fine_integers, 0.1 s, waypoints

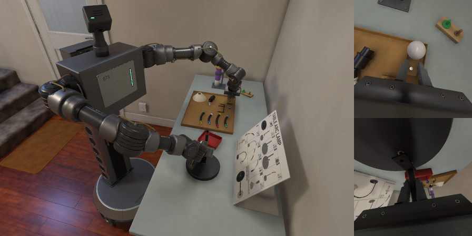R 555 149 79, -14 73 -67, -98 -19 -1, 15. L 439 743 60, -19 51 -84, 93 36 0, 24. Base. Camera 858 -533 863, -46 64 -62, 81 59 0
55459,14926,7900,-19128,15695,8392,1489,43924,74337,5993,-14903,-21685,-4455,2412,0,0,0

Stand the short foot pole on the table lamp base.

55421,14888,7752,-19054,15880,8442,29,43989,74345,6023,-14903,-21684,-4454,2412,0,0,-1
